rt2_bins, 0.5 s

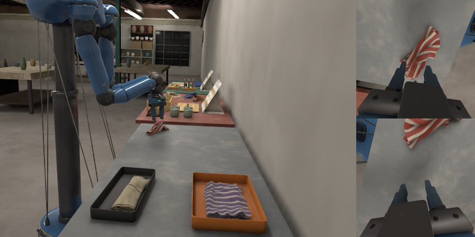R 421 34 936, 5 3 -100, 79 62 6, 44. L 399 203 936, 11 -1 -99, -99 7 -11, 44. Base. Camera 612 -1744 1342, -4 97 -22, 100 5 4

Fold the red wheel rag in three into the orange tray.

0 106 158 121 127 129 150 135 104 155 121 127 129 125 134 128 128 128
